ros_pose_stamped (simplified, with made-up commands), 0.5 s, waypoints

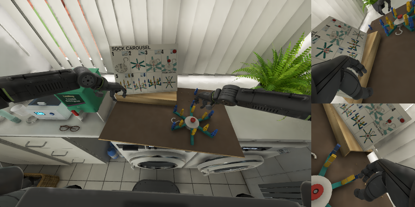R 535 -240 113, 7 -6 -100, 90 43 4, 25, tips 13 20 104, 20 58 105, 5 58 105, -9 34 55, -18 33 50. L 525 219 164, 0 0 -100, -71 70 0, 36, tips 12 -15 104, 20 -63 105, 6 -64 105, -8 -34 55, -18 -33 50. Base. Head 2 49. Camera 132 3 583, 65 3 -76, 4 -100 0
right_pose: {position: {x: 0.5345, y: -0.2400, z: 0.1133}, orientation: {x: 0.533, y: 0.845, z: -0.005, w: 0.046}}
right_gripper: {position: 0.0253}
right_thumb: {thumb_x: 0.0129, thumb_y: 0.0200, thumb_z: 0.1044}
right_index: {index_x: 0.0201, index_y: 0.0579, index_z: 0.1050}
right_middle: {middle_x: 0.0050, middle_y: 0.0578, middle_z: 0.1053}
right_ring: {ring_x: -0.0085, ring_y: 0.0340, ring_z: 0.0554}
right_little: {little_x: -0.0176, little_y: 0.0329, little_z: 0.0499}
left_pose: {position: {x: 0.5253, y: 0.2188, z: 0.1644}, orientation: {x: 0.384, y: -0.923, z: -0.001, w: 0.001}}
left_gripper: {position: 0.0358}
left_thumb: {thumb_x: 0.0124, thumb_y: -0.0151, thumb_z: 0.1044}
left_index: {index_x: 0.0202, index_y: -0.0633, index_z: 0.1052}
left_middle: {middle_x: 0.0058, middle_y: -0.0636, middle_z: 0.1053}
left_ring: {ring_x: -0.0080, ring_y: -0.0337, ring_z: 0.0553}
left_little: {little_x: -0.0178, little_y: -0.0329, little_z: 0.0498}
base: {forward: 0.0000, left: 0.0000, turn_left: 0.000}
head: {pan: 0.039, tilt: 0.860}

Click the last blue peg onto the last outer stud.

right_pose: {position: {x: 0.7140, y: -0.2769, z: 0.1025}, orientation: {x: 0.777, y: 0.611, z: -0.041, w: 0.148}}
right_thumb: {thumb_x: 0.0130, thumb_y: 0.0200, thumb_z: 0.1044}
right_index: {index_x: 0.0201, index_y: 0.0578, index_z: 0.1050}
right_middle: {middle_x: 0.0050, middle_y: 0.0578, middle_z: 0.1054}
right_ring: {ring_x: -0.0086, ring_y: 0.0339, ring_z: 0.0551}
right_little: {little_x: -0.0179, little_y: 0.0328, little_z: 0.0495}
left_pose: {position: {x: 0.5250, y: 0.2192, z: 0.1644}, orientation: {x: 0.384, y: -0.923, z: 0.000, w: 0.002}}
left_gripper: {position: 0.0352}
left_thumb: {thumb_x: 0.0125, thumb_y: -0.0152, thumb_z: 0.1044}
left_middle: {middle_x: 0.0058, middle_y: -0.0633, middle_z: 0.1052}
left_ring: {ring_x: -0.0080, ring_y: -0.0337, ring_z: 0.0550}
left_little: {little_x: -0.0175, little_y: -0.0333, little_z: 0.0489}
